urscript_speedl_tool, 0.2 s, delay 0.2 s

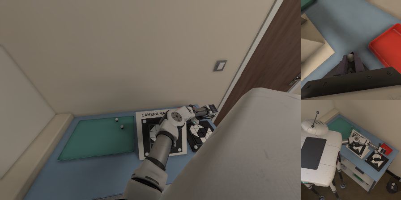R 268 624 534, -56 80 24, 39 0 92, 20. Base. Head -40 37. Camera 664, 0 60 80, 100 0 0

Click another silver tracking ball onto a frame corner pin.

speedl(in_tool([0.002, 0.000, -0.002, 0.00, 0.00, 0.00]), a=5)
rq_move(173)
set_base([0.000, 0.000, 0.00])
set_head([0.00, 0.00])
